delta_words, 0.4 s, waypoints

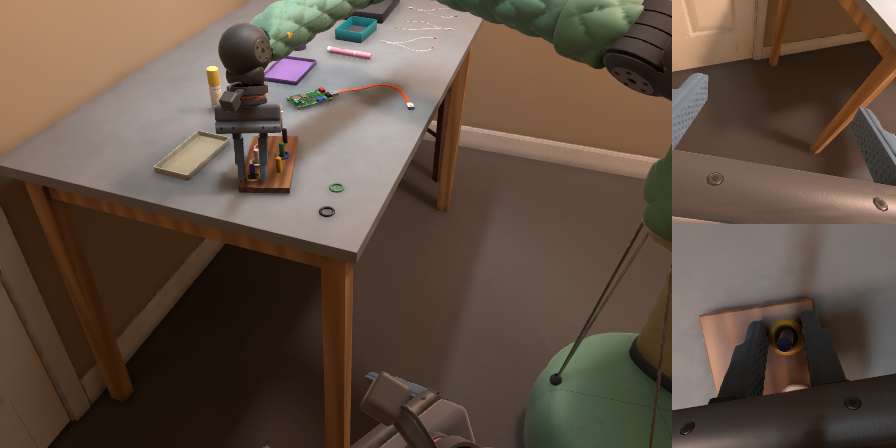R -151 561 864, 1 93 -36, -100 0 -3, 27. L -8 451 292, -58 47 67, 76 2 65, 110. Camera 591, 0 62 79, 100 0 0

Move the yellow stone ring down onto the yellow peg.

R right 3 up 33 away 1 cw 1 close 5 L right 0 tipaway 0
